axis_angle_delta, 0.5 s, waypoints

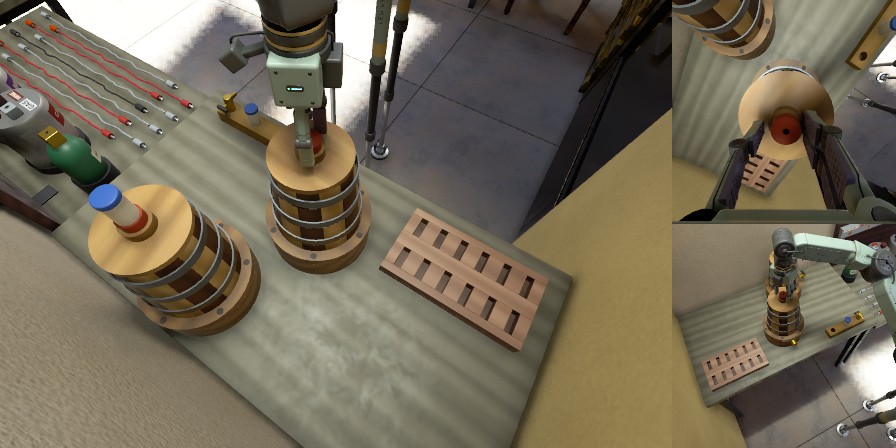R 738 237 294, 1 1 -100, -94 -34 -1, 50. Base. Camera 1010 404 652, -41 -19 -89, -41 91 -1

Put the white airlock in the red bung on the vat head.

position: -0.1 -0.5 2.0; rotation: 0.53 0.46 -0.72 0.8; gripper: 5.0
base: 0.0 0.0 0.0
